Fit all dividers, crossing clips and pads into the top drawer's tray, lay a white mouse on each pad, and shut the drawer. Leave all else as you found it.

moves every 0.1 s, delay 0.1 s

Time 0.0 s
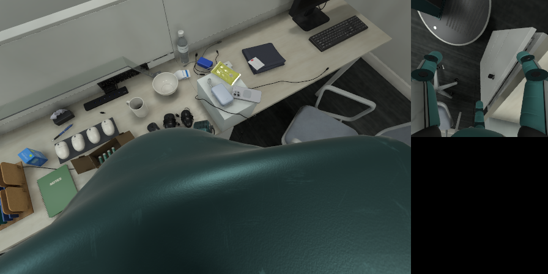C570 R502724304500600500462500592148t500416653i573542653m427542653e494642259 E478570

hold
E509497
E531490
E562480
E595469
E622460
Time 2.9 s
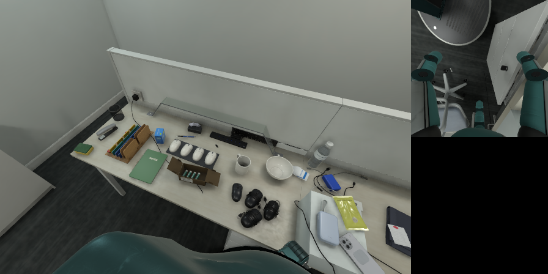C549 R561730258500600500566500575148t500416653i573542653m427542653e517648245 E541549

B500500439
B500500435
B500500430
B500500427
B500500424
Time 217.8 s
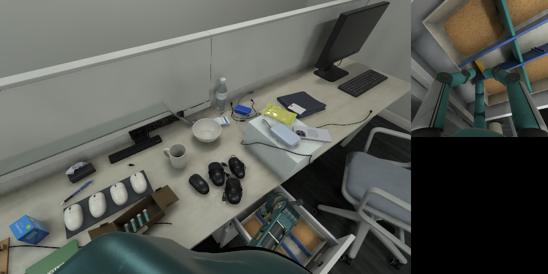C549 R573710317498600506458504409019t500482652i516509653m485509653e519647251 E541549

hold
hold
R502492498
R504484495
R505481493
R504482493
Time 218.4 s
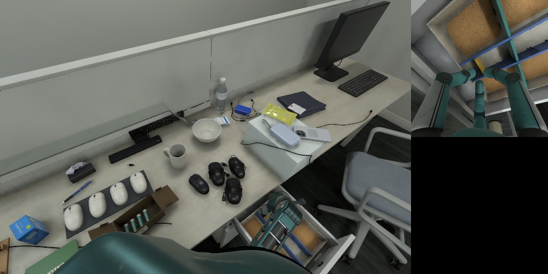C549 R573706316498600506458504409019t500482652i516509653m485509653e519647251 E541549

R503489496
hold
R500500500
hold
hold
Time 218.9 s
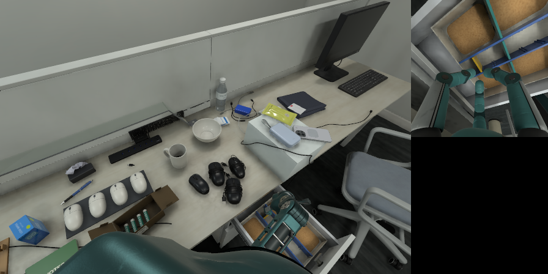C549 R575701314498600506458504409019t500482652i516509653m485509653e519648250 E541549

B495500498
B487500495
B477500491
B468500488
B459501485
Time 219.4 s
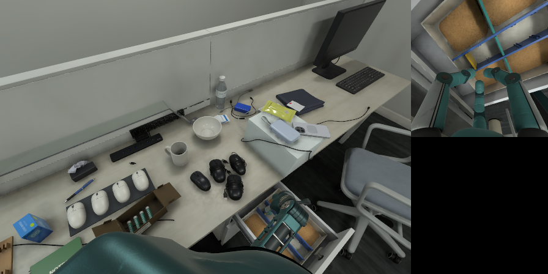C549 R574701314498600505458504409019t500482652i516509653m485509653e519647250 E541549

B451501482
B444501481
B440501480
R500499499 B436501477
B432501476
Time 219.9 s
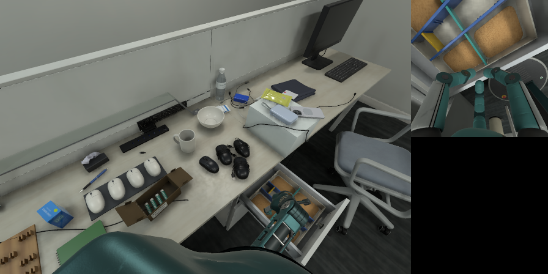C549 R574701314498600505458504409019t500482652i516509653m485509653e521648253 E541549

B431502475
B431502475
B432501477
B434501479
B439501478
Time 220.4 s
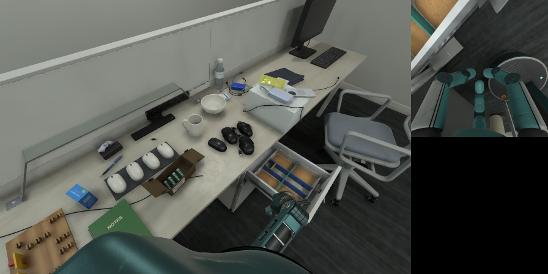C549 R575701314498600506458504409019t500482652i516509653m485509653e519648251 E541549

B444501479
B450501482
R500501501 B458501485
B466501489
B475500492
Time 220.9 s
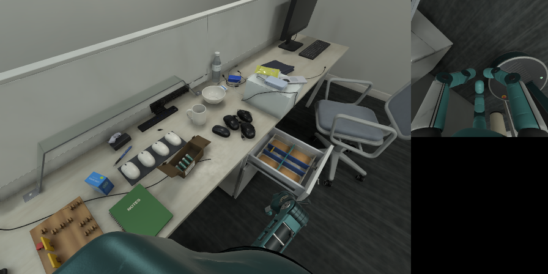C549 R575701314498600506458504409019t500482652i516509653m485509653e520648251 E541549

B484500495
hold
hold
hold
R492492508501495498500 B499500500
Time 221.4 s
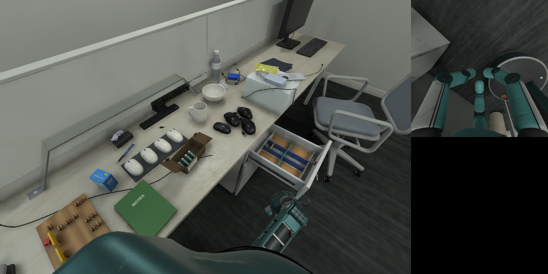C549 R575701314498600506458504409019t500482652i516509653m485509653e519648250 E541549

R481481516503490496500
R470469524506484495500
R462460529507479493500
R459455529508478492500
R458453525509478492500
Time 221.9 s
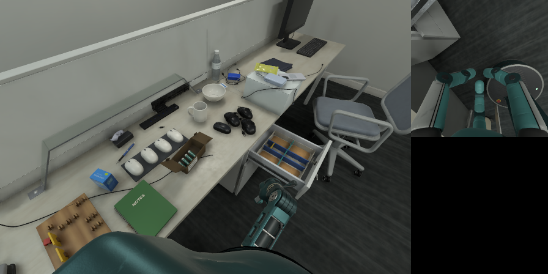C549 R561686325505599515484515402019t500482652i516509653m485509653e516648250 E541549

R458450520510477492500
R457449516511477491500
R455451512511477491500
R453453510510477492500
R449456507509476492500
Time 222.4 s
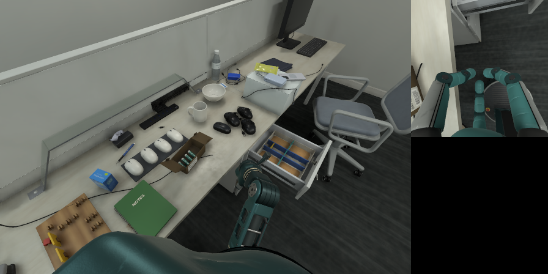C549 R535657335511592539534533412019t500482652i516509653m485509653e511649249 E541549

R445461505508475492500
R441468503507474493500
R438475502505473495500
R436483501501473496500
R434489501498473497500
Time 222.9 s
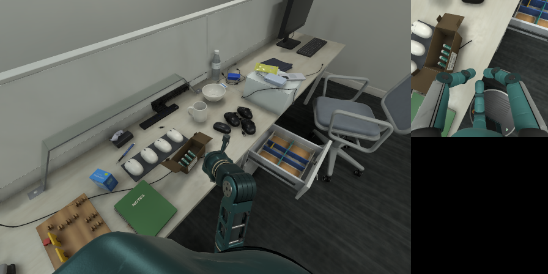C549 R502641337501586551574534442019t500482652i516509653m485509653e509648255 E541549

R433495499495473498500
R433501497493473498500
R432504496490474497500
R432505494488475496500
R432504491487476495500
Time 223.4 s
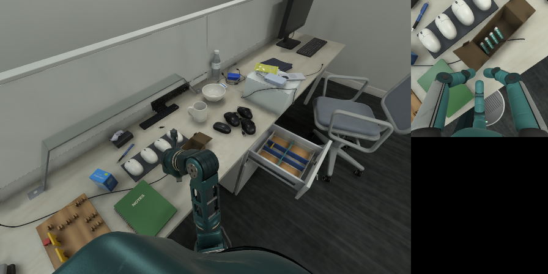C549 R465641334485593535595523480019t500482652i515509653m485509653e500643270 E541549

R432503488486476494500
R433501484486476493500
R434499480487477493500
R436496476490477493500
R437495473491477493500
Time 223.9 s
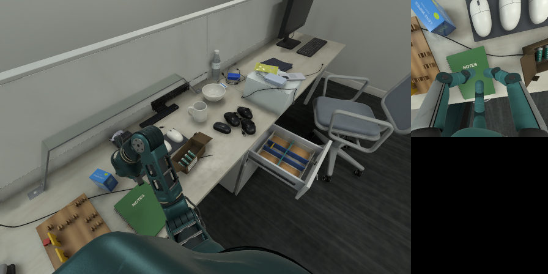C549 R433642325489599508598510515019t500482652i515509653m485509653e483634282 E541549

R438494470493478494500
R440494467495479495500
R441496464497480497500
R442498462498481498500
R444501460499483499500
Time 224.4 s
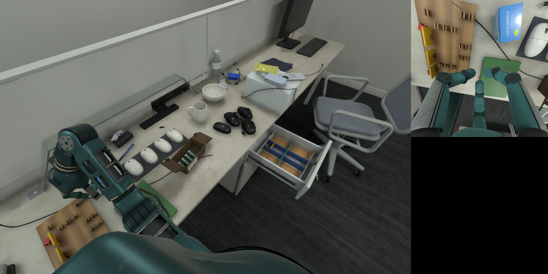C549 R401640307500600496586502552019t500482652i516509653m485509653e460620283 E541549

R445505459500485500500
R448511459502486501500
R451516461503488502500
R463520469503491502500
R477522480502494502500
